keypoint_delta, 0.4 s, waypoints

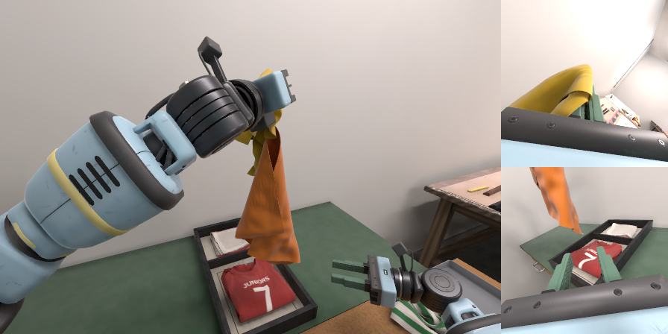R 219 464 442, -92 11 36, 37 2 93, 40. L 51 27 447, 48 -9 87, 81 -35 -48, 4. Base. Head -18 22. Camera 1443, 0 37 93, 100 0 0

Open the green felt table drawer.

R500501502499500499499500499 L499501502497502503504498499 B426490537 E500500
